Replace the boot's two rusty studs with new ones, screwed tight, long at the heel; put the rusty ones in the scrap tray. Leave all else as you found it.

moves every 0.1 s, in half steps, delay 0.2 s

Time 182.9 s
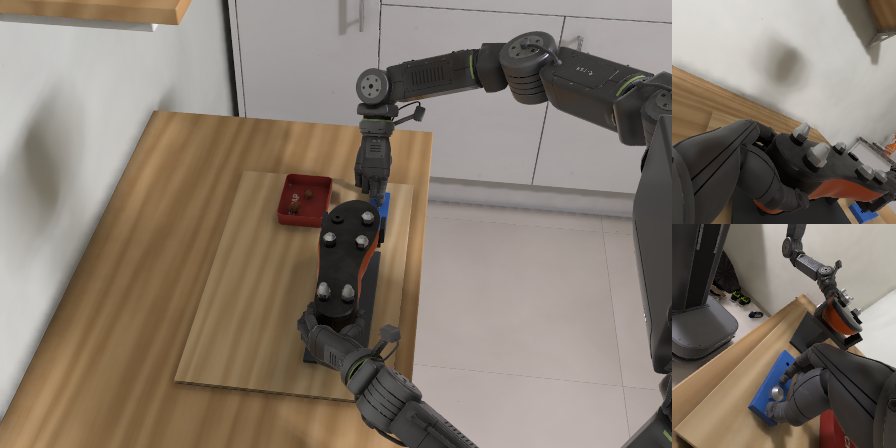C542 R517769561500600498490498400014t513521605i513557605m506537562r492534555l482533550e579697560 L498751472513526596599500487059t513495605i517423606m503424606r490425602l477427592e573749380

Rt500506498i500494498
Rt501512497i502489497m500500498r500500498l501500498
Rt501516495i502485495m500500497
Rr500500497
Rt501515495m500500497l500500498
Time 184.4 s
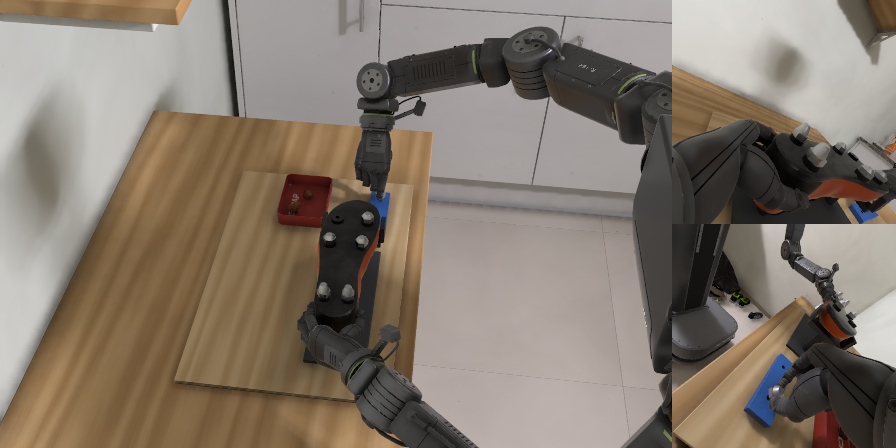C542 R517765561500600498490498400005t513526604i513552605m506537555r492534549l482533544e580695561 L498751472513526596599500487059t513495605i517423606m503424606r489425602l477427592e573749380

R498480490504498506500
R495458480508494512500r499501499
R491426466513490521500
R488404453517486527500
R486386445521482533500
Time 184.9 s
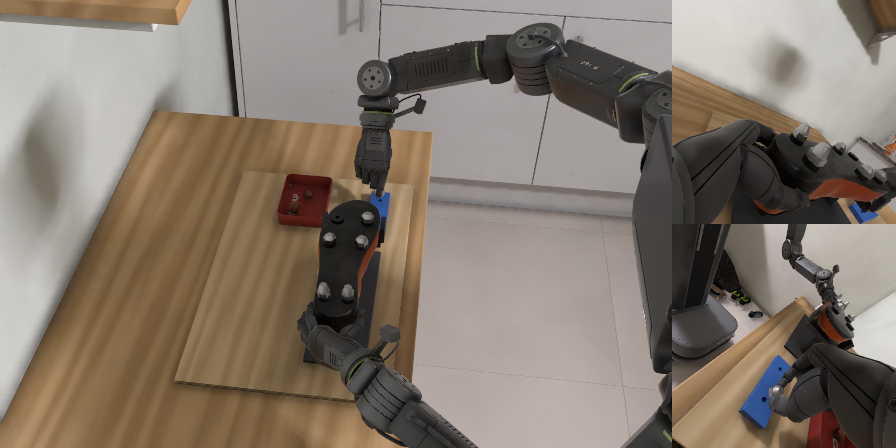C542 R516761559496600501492500400006t513526604i513552605m506538553r492535547l482535543e584691564 L498751472513526596599500487059t513495605i517423606m503424606r489425602l477427592e573749380

R482380439521480535500e541448522
R481386435521480535500
R477400429519480531500
R471420423510480512500
R465440417498478490500
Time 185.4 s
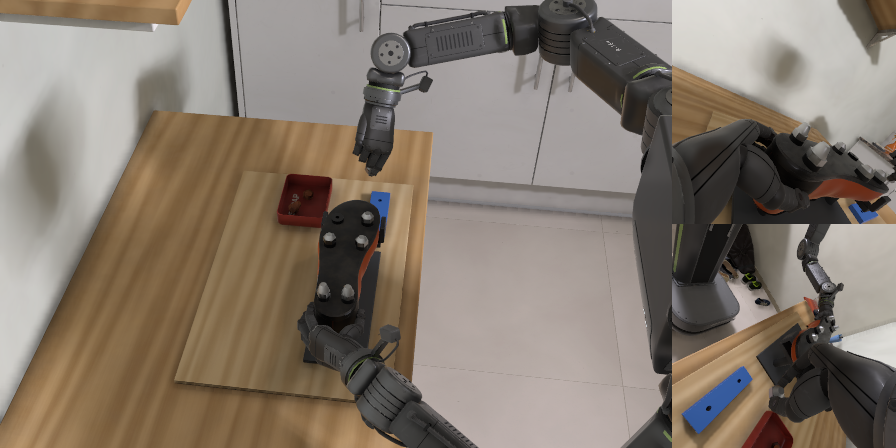C542 R511738548471595514504515401006t513526604i513552605m506538553r491536547l482535543e593681568 L498751472513526596599500487059t513495605i517423606m503424606r489425602l477427592e573749380

R458462412491478470500e394480450 Lt500469495r501504499
R456480408488478461500e379474433
R458492410486478459500e379458419
R463500414488480461500e382432401 Lr501505500
R471504435491486472500e398428402
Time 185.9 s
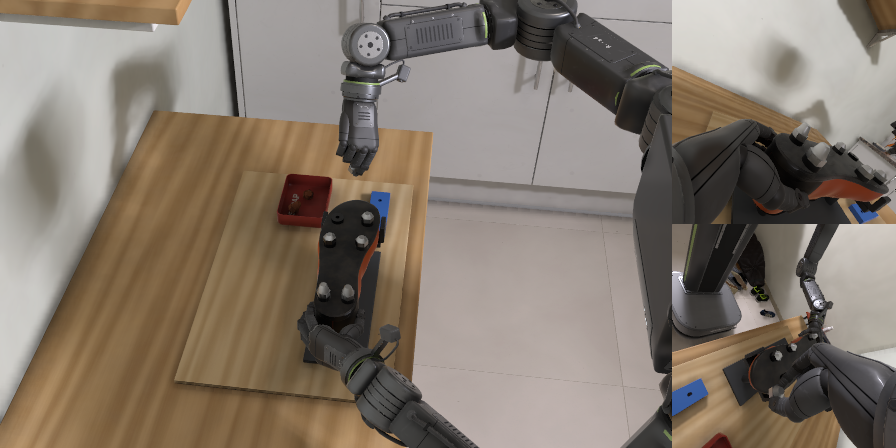C542 R503728530482598507522511403006t513526604i513552605m506538553r491536547l482535543e573676558 L498751472513526596599500487059t512495605i517423606m503424606r489425602l477427592e573748380

R476512455495492482500e422442411
R485524473
R495532486498498496500
R500526492
hold
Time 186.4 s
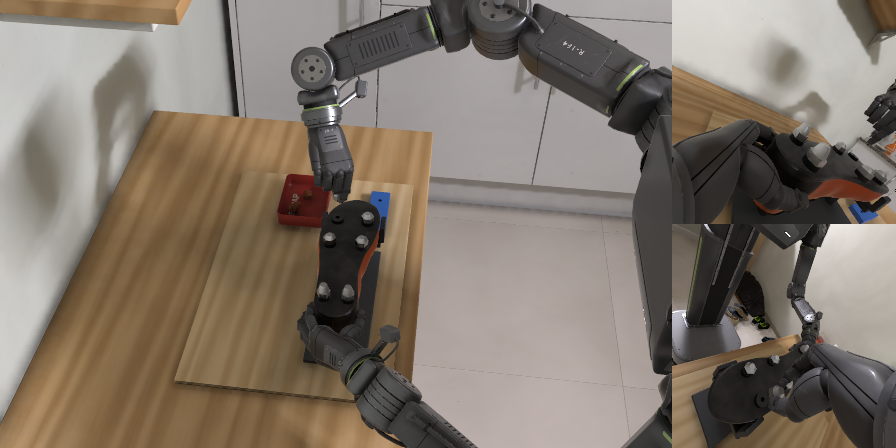C542 R497732517499600500531500405006t513526604i513552605m506538553r491536547l482535543e558667543 L498751472513526596599500487059t513495605i518423606m503424606r490425602l477427592e573749380

hold
hold
R502500500
hold
hold
hold
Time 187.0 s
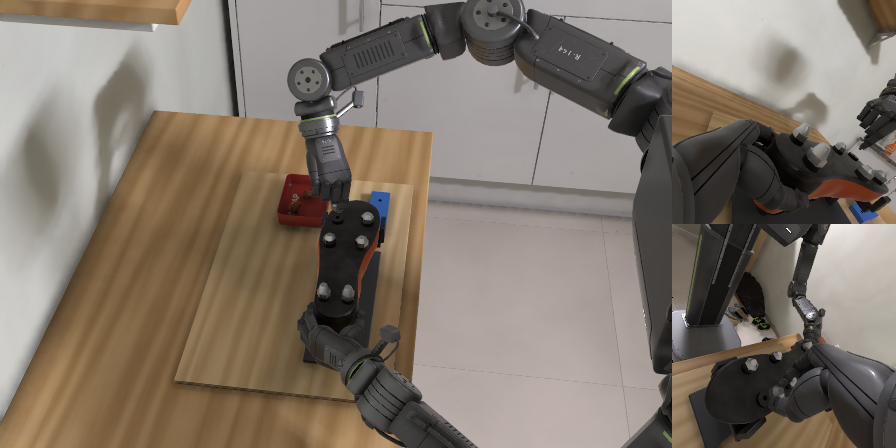C542 R497734517500600500531500405006t513526604i513552605m506538553r491536547l482535543e557668542 L498751472513526596599500487059t513495605i518423606m503424606r490425602l477427592e573749380

hold
R504498498
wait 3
R502502500
R504506500e500514502
R504510498e498518502
R504512498e496520502 Lt502469495
R502514498e496518498
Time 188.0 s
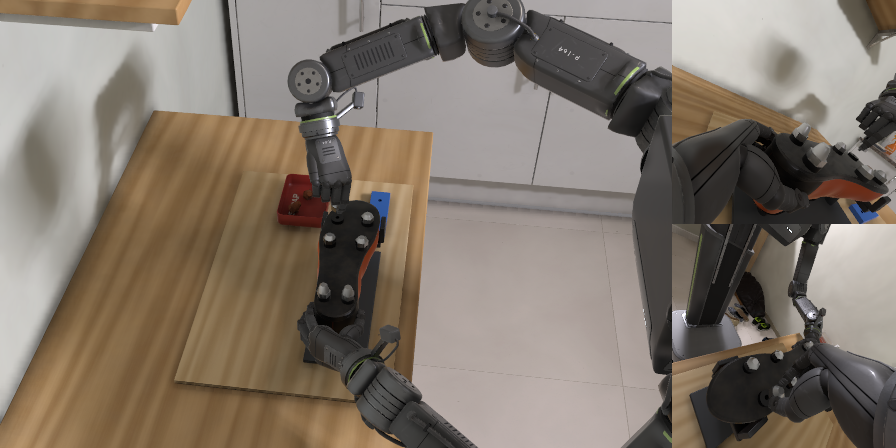C542 R497735517499600500531500405006t513526604i513552605m506538553r491536547l482535543e558669543 L498751472513526596599500487059t513495605i518423606m503424606r490425602l477427592e573749380

R502512498e496520500
R502512498
R504512498
R502512500
hold
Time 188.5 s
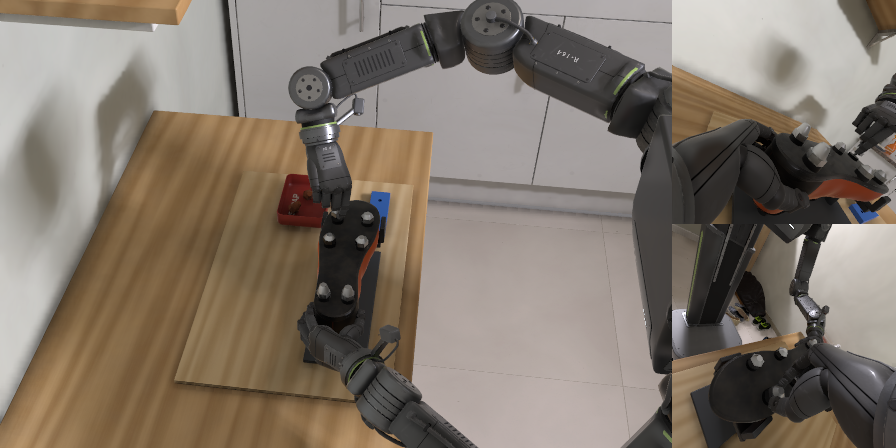C542 R497738517500600500531500405006t513526604i513552605m506538553r491536547l482535543e558672544 L498751472513526596599500487059t513495605i518423606m503424606r490425602l477427592e573749380

R502504498e500516500
R504502500502500500500
R504502500
R502500500500500500500 L502498500
R502500500
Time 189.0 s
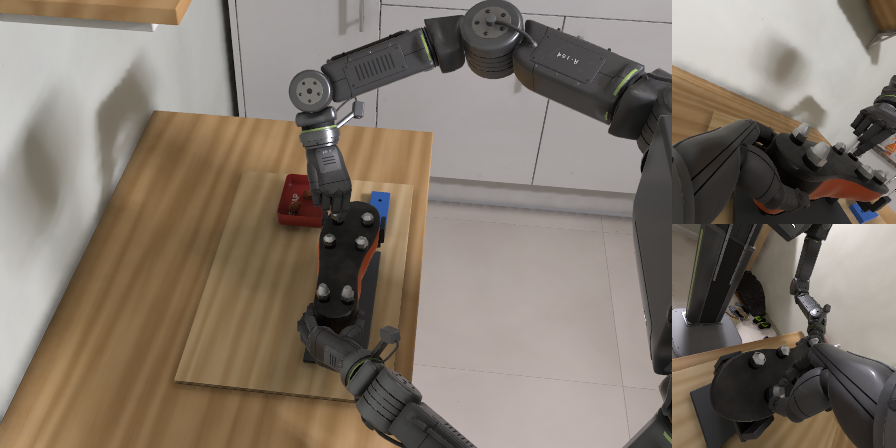C542 R497739517500600500531500405006t512527604i513552605m506538553r491536547l482535543e558674544 L498751472513526596599500487059t513495605i517423606m503424606r490425602l477427592e573749380

hold
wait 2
Rt502514495r500501500
R504500502502506500500
R504500502502528498500
R504500502502556498500
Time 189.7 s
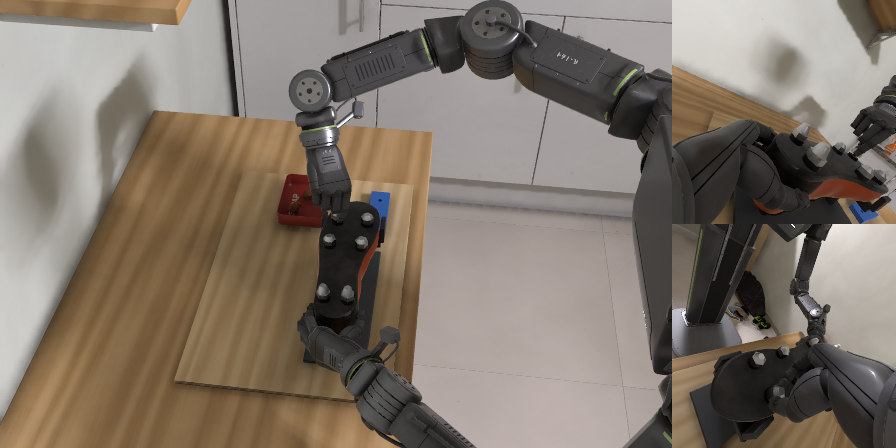C542 R497739517500600500531500405006t513527604i513552605m506538553r491536547l482535543e558674544 L498751472513526596599500487059t513495605i517423606m503424606r490425602l477427592e573749380

R504500502500592498500e561504565
R504500502500618500500e583506577 Lt500469495r500505500
R504500504500634502500t503513496
R504500504500634502500
R502500500500620504500
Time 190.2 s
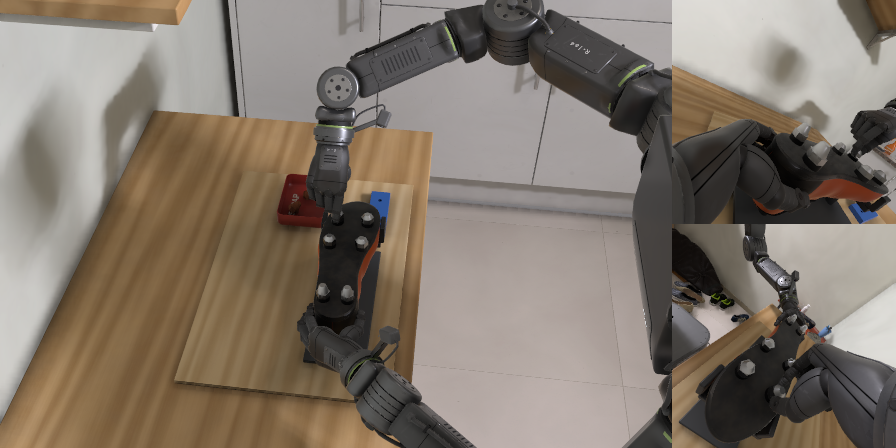C542 R498739517502600502466502406005t512528604i513553605m506538553r491536547l482535543e571673557 L498751472513526596599500487059t514495605i517423606m503424606r489426602l477427592e573749380

R502500500498604502500e524440505
R504500500498594502500e510446494
R506500498498592502500e504472496
R504500498500592502500e504508504
R502500500500596502500t500511497e496540506
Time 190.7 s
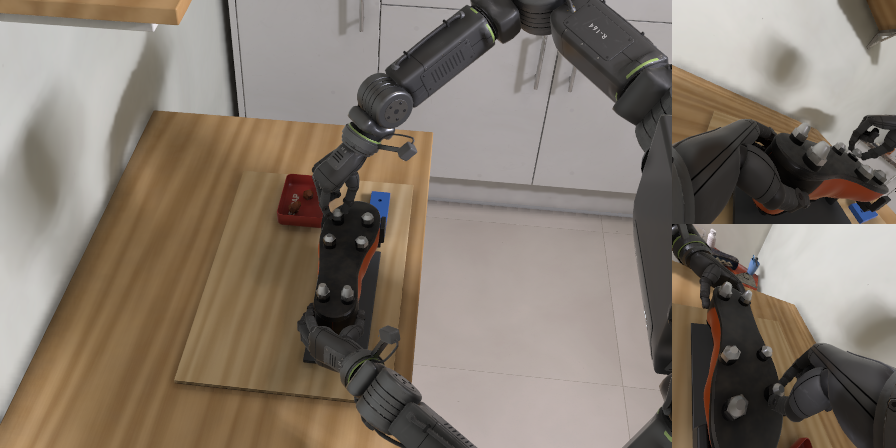C542 R498739517502600500409502459005t514528604i513553605m506538553r491536547l482535543e578663559 L498751472513526596599500487059t513495605i517423606m503424606r489426602l477427592e573749380

R500500502500612502500e480548497
R500500502500626502500
R502500502502636502500e430510451
R502500500502640502500e413482426
R502500500502640500500t500514495e406458404
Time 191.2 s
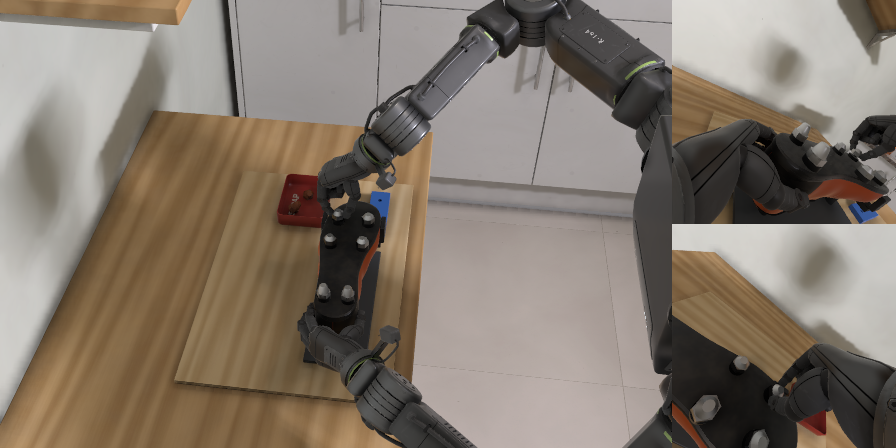C542 R498739517501600498409502540006t514526604i513552605m506538553r491536547l482535543e572669557 L498751472513526596599500487059t513495605i517423606m503424606r489426602l477427592e573749380

R504502500504636500500e407438382
R504500500504616500500e425432383 Lt499469495
R504498500504588500500t501510497i502491497e446444400
R502498502502552500500t500503499i500497499
R502498502t501499500i500501500
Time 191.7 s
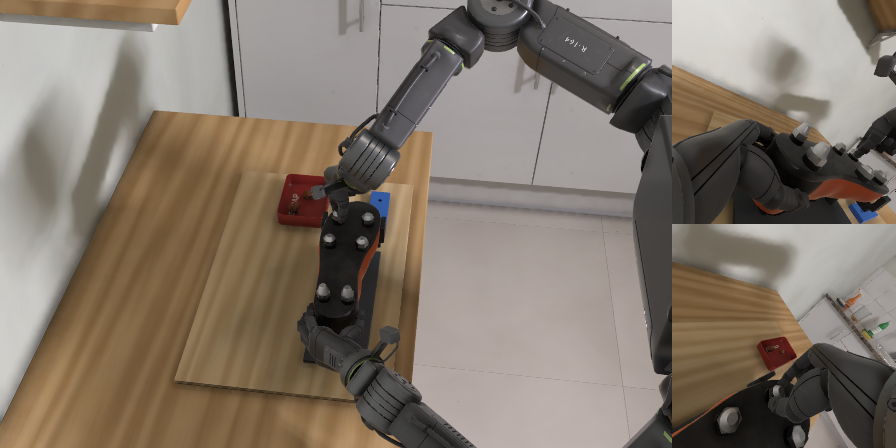C542 R498739517499600499476501597006t513526604i513551605m506538553r491536547l482535543e556658536 L498751472513526596599500487059t513495605i517423606m503424606r489426602l477427592e573749380

R502498502502508500500t501499500i500502500
Rt501499500i500502500
Rt501499500i500503500
Rt501497500i500503500
Rt501497500i500503500
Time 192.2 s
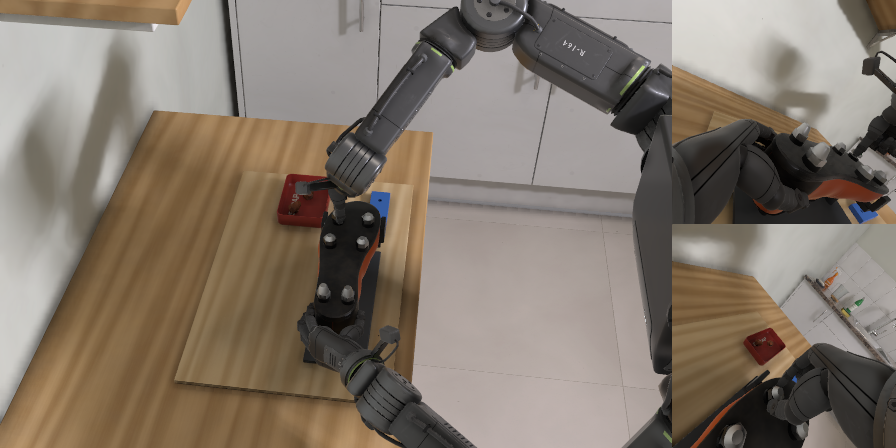C542 R498739518499600500487500599011t513522604i513554605m506538553r491536547l482535543e554656532 L498751472513526596599500487059t512495605i517423606m503424606r489425602l477427592e573749380

hold
Rt500499500i500502500m500499504r500500502l500499503
Rt499500500m500499506r500498505
Ri499502501m500499506r500499503l501498503
Rm499500505r500498505l501499504
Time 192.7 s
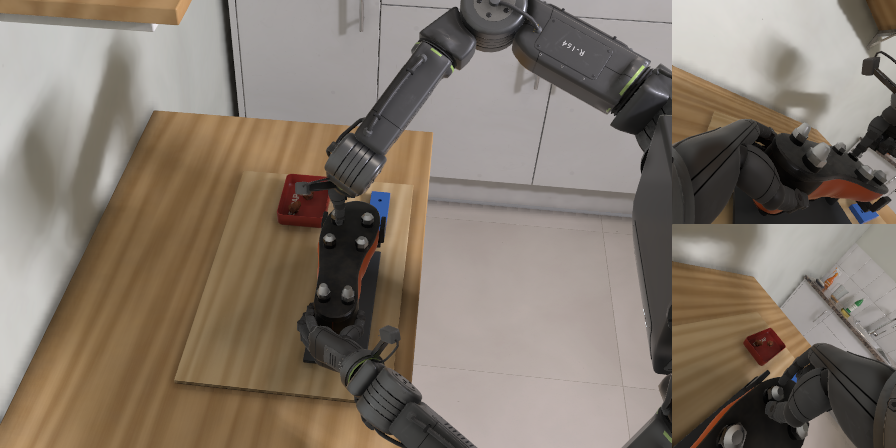C542 R498739518499600500487500599015t513520604i513557605m506537556r491536549l482534545e554656532 L498751472513526596599500487059t512495605i517423606m503424606r489425602l477427592e573749380

Rm499500504r500499504
Rm500500502r500499504
Rm500500502l500500501
R502500500500494500500m500500501l500500501
R502500500500476498500e506486500
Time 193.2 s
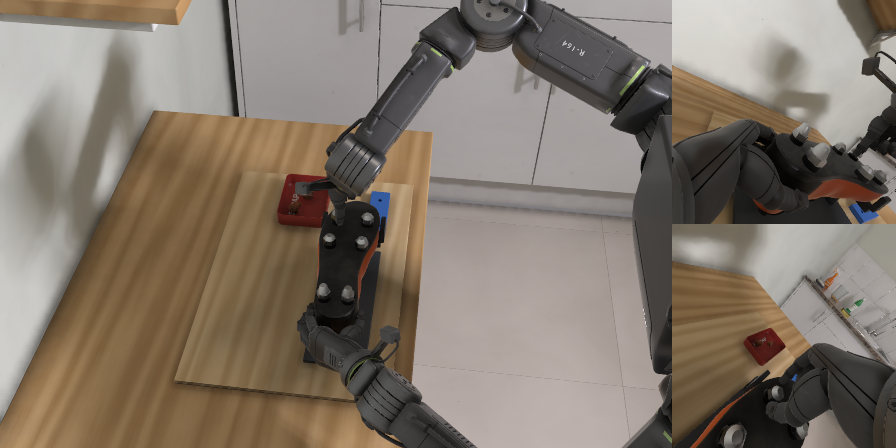C542 R498739518499600500487500599015t513520604i512559606m505536562r492534555l482533549e554656532 L498751472513526596599500487059t512495605i517423606m503424606r489425602l477427592e573749380

R502500500500450498500
R504500498500414498500
R504500498498386498500e557514586
R504500496498370500500e577550617
R502500498498366502500e591582626
